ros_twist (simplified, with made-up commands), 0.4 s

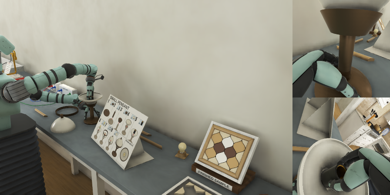R 540 -180 176, 0 0 -100, -76 -65 0, 38, tips 14 14 105, 19 65 106, 4 65 106. L 537 -179 27, -33 -70 -64, -86 49 -10, 81, tips 15 9 102, 18 -89 104, 4 -90 105. Base. Camera -429 -1727 845, 65 67 -35, 72 -70 0

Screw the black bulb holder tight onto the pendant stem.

right_twist: {linear: {x: 0.000, y: 0.004, z: -0.001}, angular: {x: 0.00, y: 0.00, z: 2.07}}
right_gripper: {position: 0.041}
right_thumb: {thumb_x: -0.003, thumb_y: 0.001, thumb_z: 0.000}
right_index: {index_x: -0.002, index_y: -0.002, index_z: 0.000}
right_middle: {middle_x: 0.000, middle_y: -0.004, middle_z: 0.000}
left_twist: {linear: {x: 0.000, y: 0.000, z: 0.000}, angular: {x: 0.00, y: 0.00, z: 0.00}}
left_gripper: {position: 0.071}
left_thumb: {thumb_x: 0.000, thumb_y: 0.000, thumb_z: 0.000}
left_index: {index_x: 0.000, index_y: 0.000, index_z: 0.000}
left_middle: {middle_x: 0.000, middle_y: 0.000, middle_z: 0.000}
cmd_vel: {linear: {x: 0.000, y: 0.000}, angular: {z: 0.000}}
